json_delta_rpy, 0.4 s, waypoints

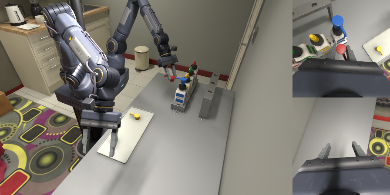R 496 -538 265, 19 -59 -79, -95 -32 0, 72. L 510 101 182, 50 -33 -80, -55 -83 0, 32. Base. Camera 766 -763 722, -35 71 -62, 90 44 0

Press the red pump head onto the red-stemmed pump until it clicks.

{"right": {"position": {"x": -0.1, "y": 0.0, "z": 0.0}}, "left": {"position": {"x": 41.7, "y": 133.6, "z": 52.5}, "rotation": {"roll": -0.1, "pitch": 0.1, "yaw": 2.9}, "grip": 0.00}}
